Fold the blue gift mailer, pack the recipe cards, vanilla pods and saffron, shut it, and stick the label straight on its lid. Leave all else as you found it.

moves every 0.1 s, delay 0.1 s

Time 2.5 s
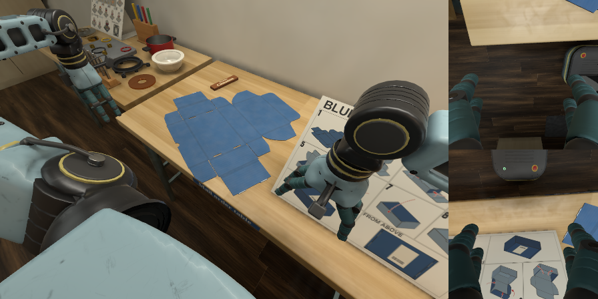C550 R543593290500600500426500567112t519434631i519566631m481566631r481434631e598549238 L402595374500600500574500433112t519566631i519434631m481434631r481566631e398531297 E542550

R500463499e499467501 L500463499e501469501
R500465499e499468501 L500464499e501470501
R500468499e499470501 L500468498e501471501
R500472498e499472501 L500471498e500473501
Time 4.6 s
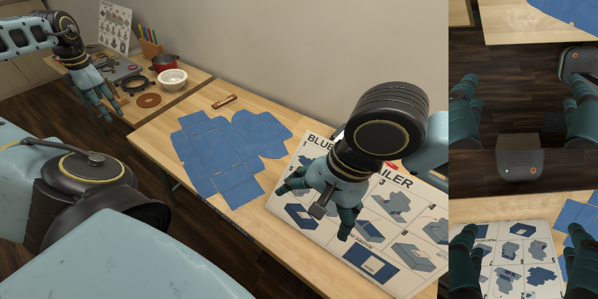C550 R543593290500600500426500567112t519434631i519566631m481566631r481434631e599549238 L406596375505600501576497435112t519566631i519434631m481434631r481566631e398532298 E542550

L589503515504477466500e500508507
L609496516501470456500e500511509
L624483514494463447500e500514510
L632468511484456439500e500516511
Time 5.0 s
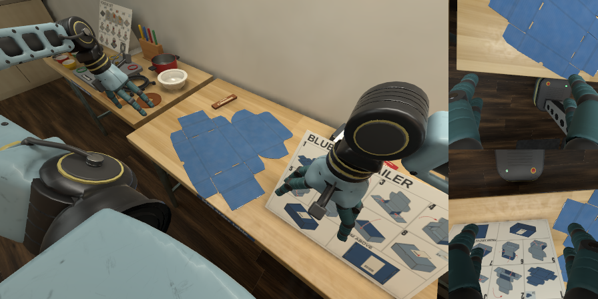C550 R543593290500600500426500567112t519434631i519566631m481566631r481434631e599549238 L430598379533594509584476451112t519566631i519434631m481434631r481566631e398534299 E542550

L632453508471451433500e500519512
L625441505456447429500e501519513
L612435504440447428500
L596438502424448428500
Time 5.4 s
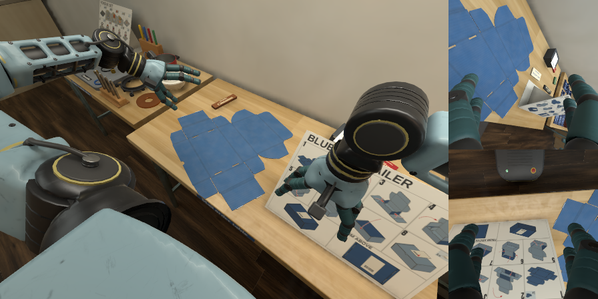C550 R543593290500600500426500567112t519434631i519566631m481566631r481434631e598549238 L477583383583552522550414514112t519566631i519434631m481434631r481566631e399540304 E542550

L579450501411451431500
L564471498400454435500
L547495497396455443500
L528519497401454455500
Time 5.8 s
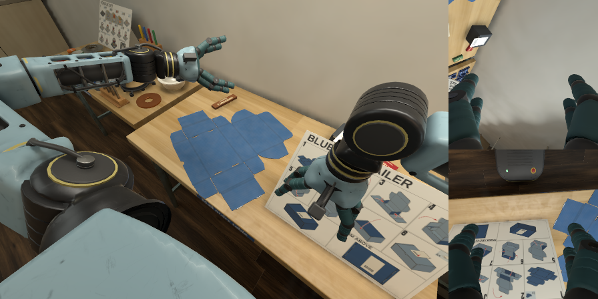C550 R543593290500600500426500567112t519434631i519566631m481566631r481434631e598549238 L501567385591515539473450583112t519566631i519434631m481434631r481566631e400544308 E542550

L511538492410455469500
L500550481419456482500
L494555466426460491500e506511510
L490555452433463498500e507508510
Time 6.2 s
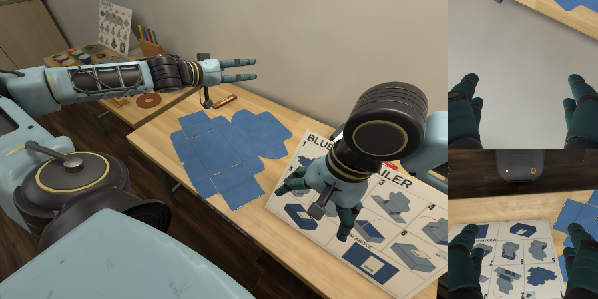C550 R543593290500600500426500567112t519434631i519566631m481566631r481434631e598549238 L507578383571537559433560544112t519566631i519434631m481434631r481566631e402549312 E542550

L488551442441468503500e506508509
L485544439449472508500e505507509
L484535440457477511500e506506509
L484526446465481512500e506505509
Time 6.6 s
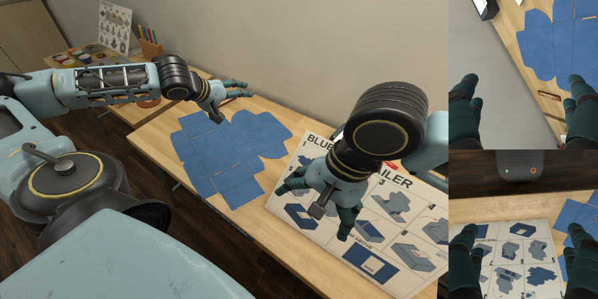C550 R543593290500600500426500567112t519434631i519566631m481566631r481434631e598549238 L503594369553570548428567482112t519566631i519434631m481434631r481566631e402551314 E542550

L485518454473486511500
L488512466481490509500
L492506478488494506500
hold
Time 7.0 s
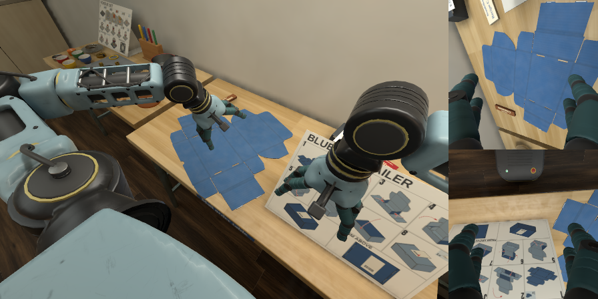C550 R543593290500600500426500567112t519434631i519566631m481566631r481434631e598549238 L498601353537588530428547449112t519566631i519434631m481434631r481566631e404552316 E542550

hold
hold
hold
hold
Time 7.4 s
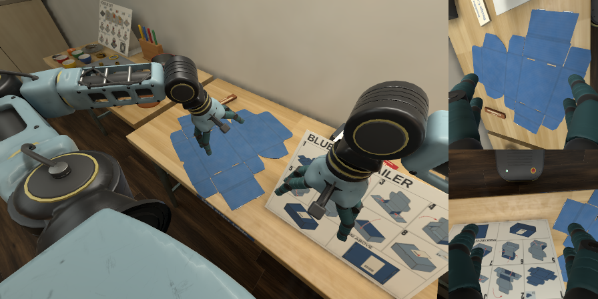C550 R543593290500600500426500567112t519434631i519566631m481566631r481434631e598549238 L496602350534591525428542444112t519566631i519434631m481434631r481566631e404552316 E542550

hold
L500499498
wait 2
L500499498 B500501500
B500505500
B500510501
B501517501
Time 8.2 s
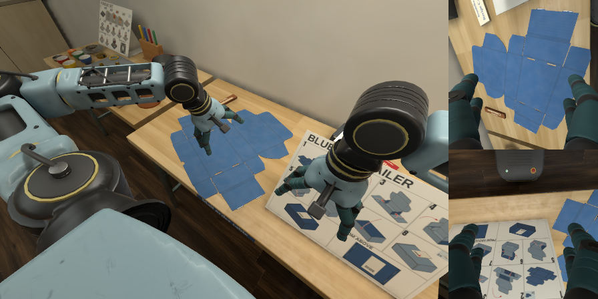C550 R543593290500600500426500567112t519434631i519566631m481566631r481434631e598549238 L496602350533591526428542444112t519566631i519434631m481434631r481566631e404552316 E542550

B501524502
B501531502
B501536502
B501541503
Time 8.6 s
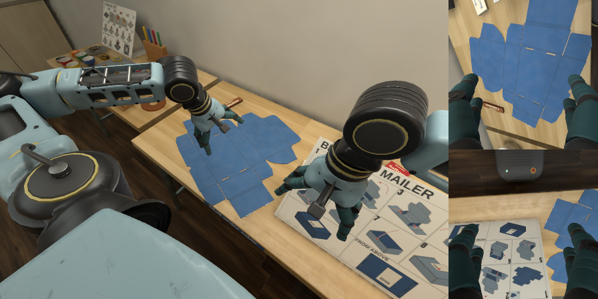C550 R543593290500600500426500567112t519434631i519566631m481566631r481434631e599549237 L496602350533591526428542444112t519566631i519434631m481434631r481566631e405552315 E542550

B501546503
B501551503
L499499499 B502555504
B502558504
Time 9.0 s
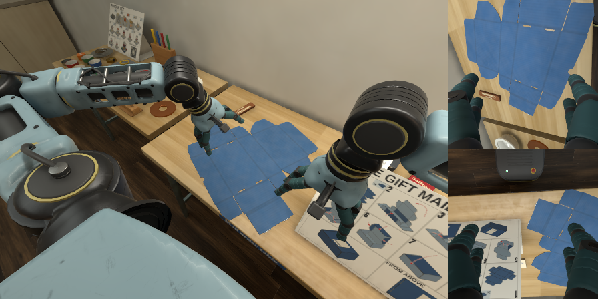C550 R543593290500600500426500567112t519434631i519566631m481566631r481434631e600549236 L496602350533591526428542444112t519566631i519434631m481434631r481566631e406552315 E542550

B502561504
B502563504
B502565505
B502566504
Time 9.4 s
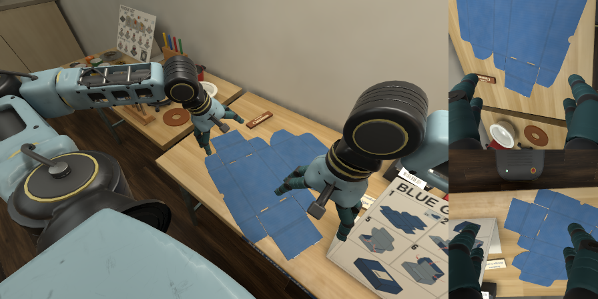C550 R543593290500600500426500567112t519434631i519566631m481566631r481434631e598549238 L496602350534591526428542444112t519566631i519434631m481434631r481566631e404552316 E542550

B501566504
B501565504
B502564505
B502563504
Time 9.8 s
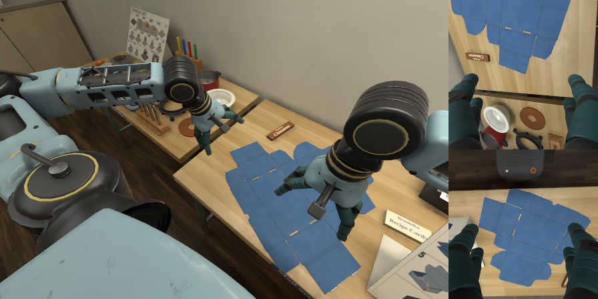C550 R543593290500600500426500567112t519434631i519566631m481566631r481434631e598549238 L497602350534591526428542444112t519566631i519434631m481434631r481566631e404552316 E542550

B502560504
B502557504
B502553504
B501549503
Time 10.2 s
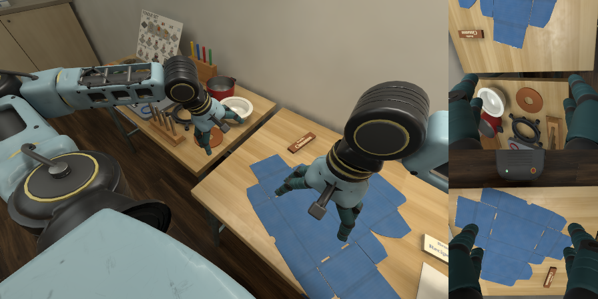C550 R543593290500600500426500567112t519434631i519566631m481566631r481434631e599549237 L497602350534591525428542444112t519566631i519434631m481434631r481566631e405552316 E542550

B501545503
B501540503
B501534502
B501527502
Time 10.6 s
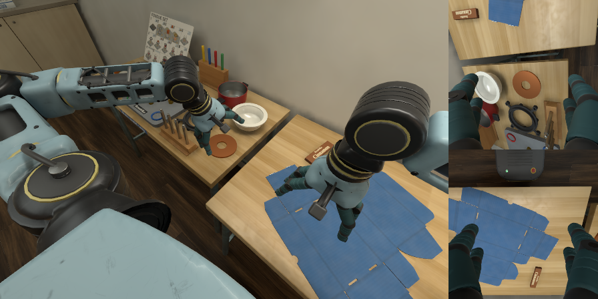C550 R543593289500600500426500567112t519434631i519566631m481566631r481434631e599549237 L497602350534591525428542444112t519566631i519434631m481434631r481566631e405552316 E542550

B501521501
B500515501
B500509500
hold
